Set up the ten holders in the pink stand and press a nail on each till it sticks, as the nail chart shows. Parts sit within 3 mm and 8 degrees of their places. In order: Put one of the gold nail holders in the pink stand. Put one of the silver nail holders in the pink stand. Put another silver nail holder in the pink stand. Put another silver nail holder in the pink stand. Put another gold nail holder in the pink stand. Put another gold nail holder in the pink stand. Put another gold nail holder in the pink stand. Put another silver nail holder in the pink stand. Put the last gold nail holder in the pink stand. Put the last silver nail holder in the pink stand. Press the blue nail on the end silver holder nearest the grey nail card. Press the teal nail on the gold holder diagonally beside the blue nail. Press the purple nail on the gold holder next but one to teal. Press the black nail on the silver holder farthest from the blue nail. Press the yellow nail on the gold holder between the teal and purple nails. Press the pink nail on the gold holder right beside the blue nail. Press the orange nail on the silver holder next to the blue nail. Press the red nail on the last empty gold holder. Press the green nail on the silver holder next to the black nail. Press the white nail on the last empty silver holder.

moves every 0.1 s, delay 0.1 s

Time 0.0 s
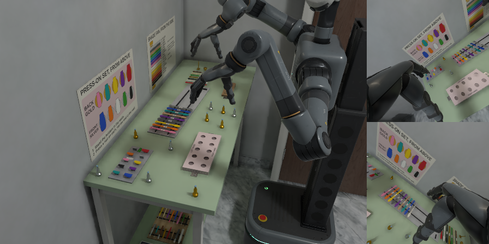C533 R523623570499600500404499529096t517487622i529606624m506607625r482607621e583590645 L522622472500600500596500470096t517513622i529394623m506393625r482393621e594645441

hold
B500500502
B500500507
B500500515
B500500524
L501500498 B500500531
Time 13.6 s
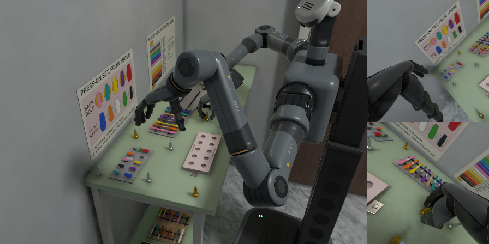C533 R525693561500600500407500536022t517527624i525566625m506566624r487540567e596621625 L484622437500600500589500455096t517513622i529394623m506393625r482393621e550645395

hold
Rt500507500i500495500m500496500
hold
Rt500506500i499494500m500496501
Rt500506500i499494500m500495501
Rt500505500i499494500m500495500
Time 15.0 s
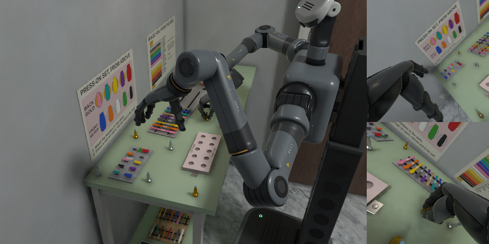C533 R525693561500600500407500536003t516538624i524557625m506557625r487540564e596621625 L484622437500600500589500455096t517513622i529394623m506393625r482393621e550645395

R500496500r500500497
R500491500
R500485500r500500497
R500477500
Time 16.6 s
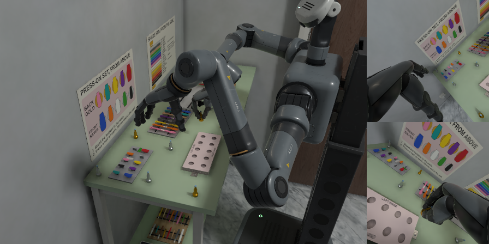C533 R517672525500600500407500536003t517538624i524556625m506557625r486543557e568612602 L484622437500600500589500455096t517513622i529394623m506393625r482393621e550645395

R506526494
R503525497
R501522499
R501515500
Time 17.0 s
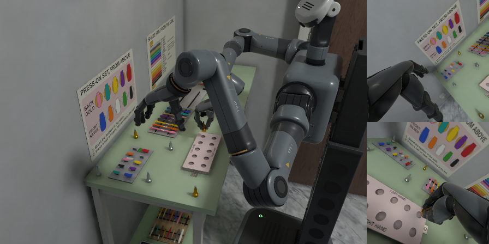C533 R519683522501600500407501536003t517538624i524556625m506557625r486543557e566617599 L484622437500600500589500455096t517513622i529394623m506393625r482393621e550645395

R501507500
hold
hold
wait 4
R501501500500500505500
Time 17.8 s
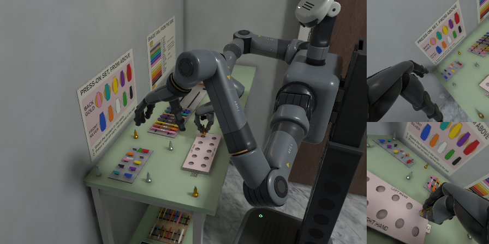C533 R519686522500600500407500536003t517538624i524556625m506557625r486543557e565619599 L484622437500600500589500455096t517513622i529394623m506393625r482393621e550645395

R502502499501500509500
R501504500501500506500
R500505501
R499506502
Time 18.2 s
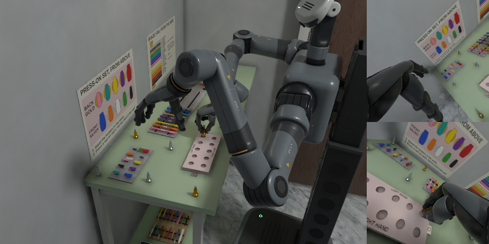C533 R519687522492600501407493536002t517538624i524556625m506557625r486543557e565619598 L484622437500600500589500455096t517513622i529394623m506393625r482393621e550645395

R499505502
R499503502
R499502501
R500503501
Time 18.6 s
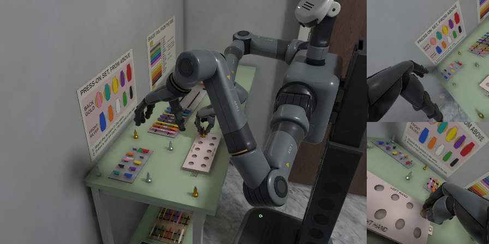C533 R519689523492600501407493536002t517538624i524556625m506557625r486543557e565620599 L484622437500600500589500455096t517513622i529394623m506393625r482393621e550645395

R500503500
R500504500
R501505500
hold
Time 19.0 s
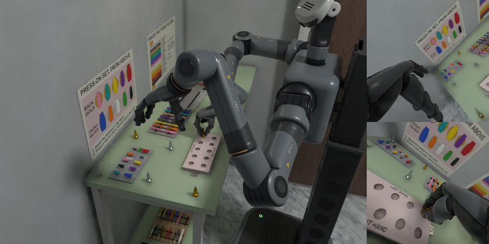C533 R519691523492600501407493536002t517538624i524556625m506557625r486543557e565620599 L484622437500600500589500455096t517513622i529394623m506393625r482393621e550645395

hold
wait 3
Rt501506499i500497499m500497499
Rt500499500i500499500m500499500
Ri500501500m500501500
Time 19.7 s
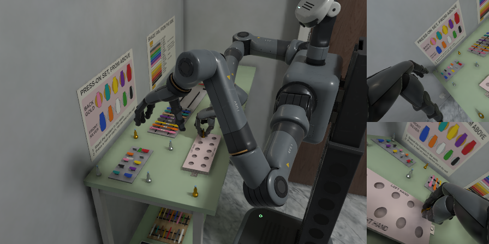C533 R519691523492600501407493536003t516537624i524556625m506557625r486543557e565621598 L484622437500600500589500455096t517513622i529394623m506393625r482393621e550645395

Rt500499500i500502500m500502500
R500500500t500499500i500503500m500503500
Rt500498500i500503500m500503500
Rt500492499i501508499m500508499r500499504
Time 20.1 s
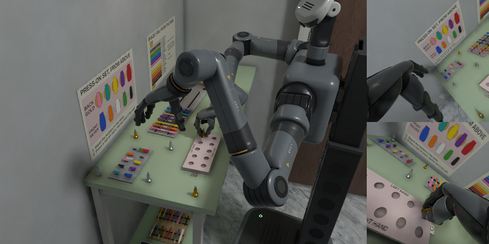C533 R519691523492600501407493536007t516535624i525559625m506559625r486543557e565621599 L484622437500600500589500455096t517513622i529394623m506393625r482393621e550645395

Rm500506499r500498506
Rm500504500r500498507
Rr500499505
R500494500500499500500r500500504
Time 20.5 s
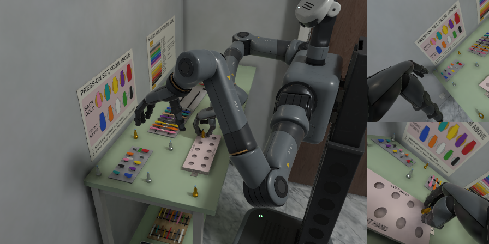C533 R519691523492600501407493536021t516528623i525566624m506566624r487541562e565621598 L484622437500600500589500455096t517513622i529394623m506393625r482393621e550645395

R500485500
R500477500500498500500
R500473501500498499500
R499471504500498499500
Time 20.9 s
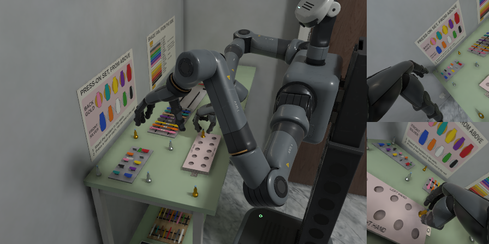C533 R519685523492600501406492534023t516527623i525567624m506566625r487541566e566618599 L484622437500600500589500455096t517513622i529394623m506393625r482393621e550645395

R498472508500498499500
R497475514500498499500
R495478523500498499500
R493484534499497498500e526496527
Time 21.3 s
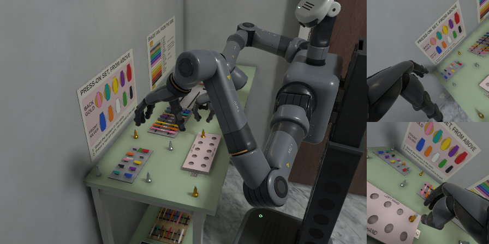C533 R518674527493600501405494531023t516527623i525567624m506566625r487541566e570611604 L484622437500600500589500455096t517513622i529394623m506393625r482393621e550645395

R492490546499496498500
R494496556500496498500
R499499561500496498500
R508500562500496499500
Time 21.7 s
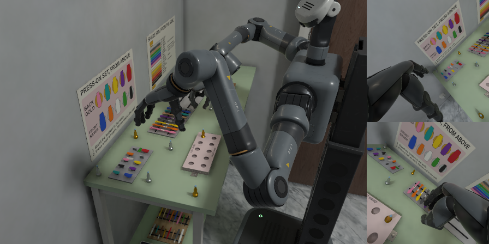C533 R515669546496600500404496526023t516527623i525567624m506566625r487541566e585609617 L484622437500600500589500455096t517513622i529394623m506393625r482393621e550645395

R518500560500496499500
R524501555500496498500
R526503548500496498500
R524507539500497498500
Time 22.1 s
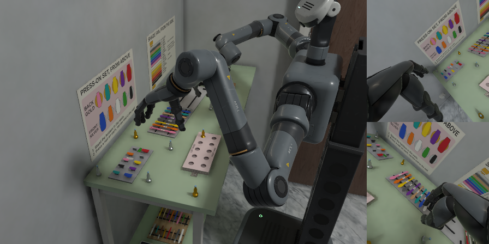C533 R522669572498600500402498520023t516527623i525567624m506566625r487541566e611608629 L484622437500600500589500455096t517513622i529394623m506393625r482393621e550645395

R518512528500498499500
R512517519
R508521512500500499500
R504522507
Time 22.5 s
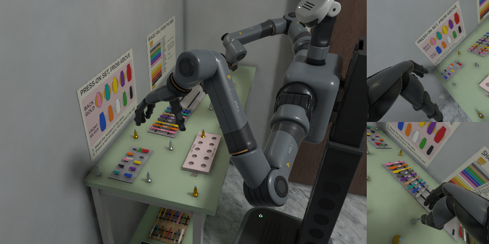C533 R530674585499600500401499516023t516527623i525567624m506566625r487541566e628608630 L484622437500600500589500455096t517513622i529394623m506393625r482393621e550645395

R502520502
R501514500
R500506500
hold
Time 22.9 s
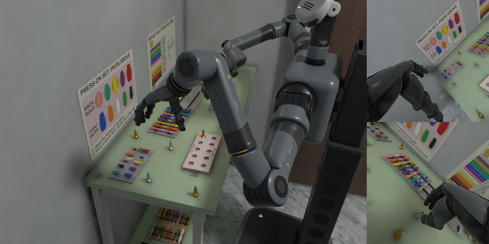C533 R531682587500600500401500516023t516527623i525567624m506566625r487541566e628610630 L484622437500600500589500455096t517513622i529394623m506393625r482393621e550645395

hold
hold
hold
R500507500
R500515500
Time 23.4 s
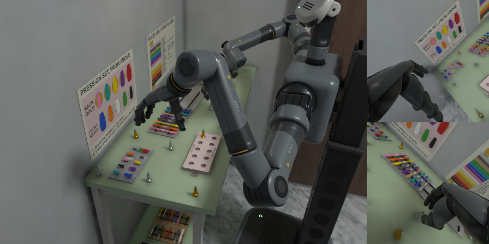C533 R531683587500600500401500516023t516527623i525567624m506566625r487541566e628610630 L484622437500600500589500455096t517513622i529394623m506393625r482393621e550645395

R500519501
R500518501
R500516500
R500513500
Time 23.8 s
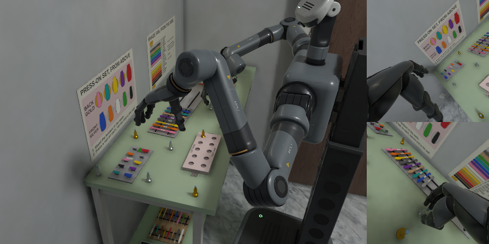C533 R531690587500600500401500516023t516527623i525567624m506566625r487541566e626613631 L484622437500600500589500455096t517513622i529394623m506393625r482393621e550645395

R500508500
hold
hold
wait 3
Rt501502500i500498500m500497500
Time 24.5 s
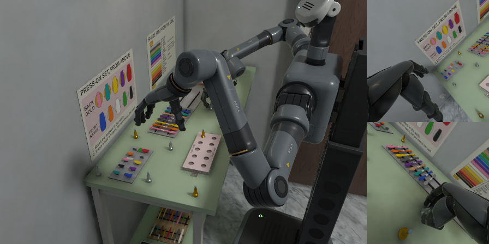C533 R531693587500600500401500516023t516527623i525567624m506566625r487541566e625615631 L484622437500600500589500455096t517513622i529394623m506393625r482393621e550645395

Rt501504500i500496500m500495500
Ri500496500m500495500
Rt500503500i500496500m500495500
Rt500503500i500496500m500495500
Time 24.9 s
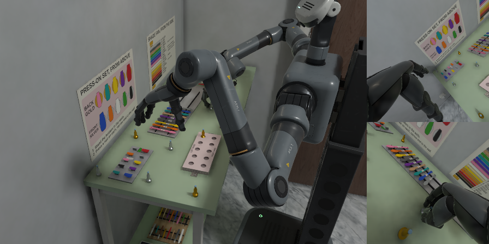C533 R531693587500600500401500516015t517531623i525563624m506561625r487541566e625615631 L484622437500600500589500455096t517513622i529394623m506393625r482393621e550645395

Ri500496500m500495500
Rt500503501i500495500m500494500
Rt500503501i500495500m500494500
Rt500504500i500495500
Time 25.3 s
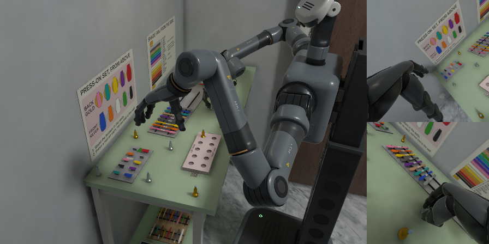C533 R531693587500600500401500516006t517534624i524558625m506555625r487541566e625615631 L484622437500600500589500455096t517513622i529394623m506393625r482393621e550645395

Rt500503499i500499500m500499499
Rt500507498i500498499m500498498r500500499
Rt501511496i500496498m500496497r500500497
Rt501511496m500495497
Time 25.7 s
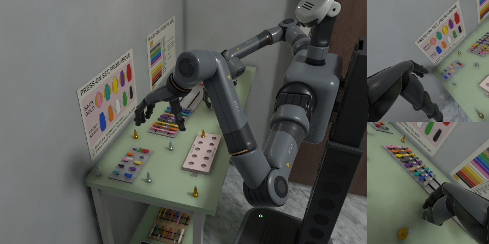C533 R531693587500600500401500516004t517535624i524557625m506553625r487541566e625615631 L484622437500600500589500455096t517513622i529394623m506393625r482393621e550645395

Rt501511497i499494498m500495498r500500497
Rt501509497i499493497r500500497
R500498500i499492497m500497499
R500495500r500500497
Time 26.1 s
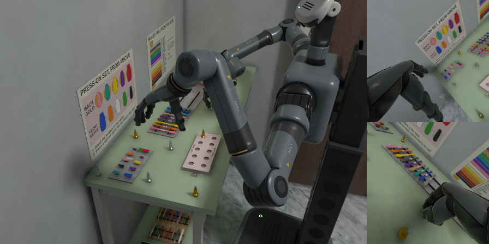C533 R531693587500600500401500516001t517537623i524557625m506551624r487541562e625615631 L484622437500600500589500455096t517513622i529394623m506393625r482393621e550645395

R500489500
R500484500r500501497
R500476499
R499468498e506484498
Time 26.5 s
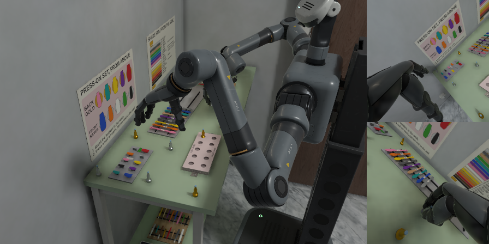C533 R531688587500600500401500516001t517537623i524557625m506551624r487541558e626613631 L484622437500600500589500455096t517513622i529394623m506393625r482393621e550645395

R494465494500500501500m500498499r500501499
R489467488
R481473479
R473479471
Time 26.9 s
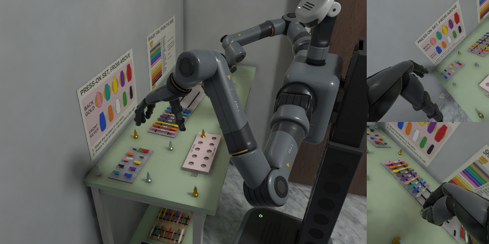C533 R528673583499600500401499517001t517537623i524557625m506551624r486542557e626608630 L484621437500600500589501455096t517513622i529394623m506393625r482393621e550645395

R466488462
R461495455500500501500
R463499449
R468500445e441501473
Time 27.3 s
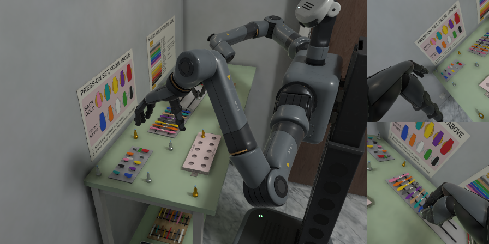C533 R512669566499600500401499516001t517537623i524557625m506551624r486542557e604610627 L484622437500600500589500455096t517513622i529394623m506393625r482393621e550645395

R479500441e447499469
R491499439500500502500e454500467
R506499439e462500468
R519500442
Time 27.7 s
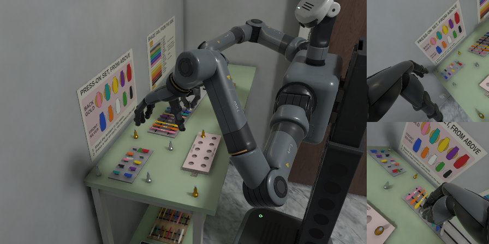C533 R505669540498600500401498517001t517537623i524557625m506551624r486542557e580611614 L484622437500600500589500455096t517513622i529394623m506393625r482393621e550645395

R531501447500500502500
R538502453
R536507463i499492497m500499500
R529512471
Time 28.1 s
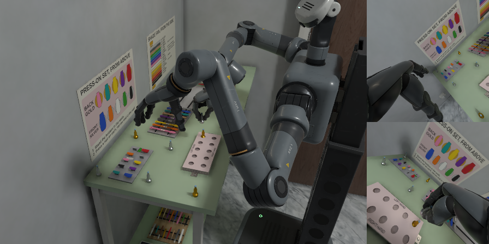C533 R519669517496600499401496517001t517537623i524557625m506551624r486542557e568609602 L484622437500600500589500455096t517513622i529394623m506393625r482393621e550645395

R520516479
R514519486500499500500
R509522492
R505523496
